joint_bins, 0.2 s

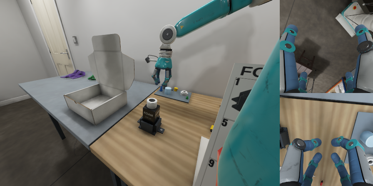R joints 75 96 -94 108 -81 62 -37, 388 -479 129, 3 4 -100, -48 -88 -5, 31, tips 0 -22 123, 22 0 123, 0 23 123, -22 0 123. L joints 76 79 -36 115 -67 115 -29, 358 328 378, 0 0 -100, 0 -100 0, 126, tips 0 73 123, 73 0 123, 0 -73 123, -73 0 123. Torso joints 468. Base. Head -46 26. Camera 141 -66 293, 63 -65 -43, -72 -70 0

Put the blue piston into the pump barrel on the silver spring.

122 121 129 93 137 130 131 63 128 128 128 128 128 128 128 128 128 128 128 128 128 128 128 128 128 128 128 255 128 128 128 128 128 128 128 128 128 128 128 128 128 128 128 128 128 128
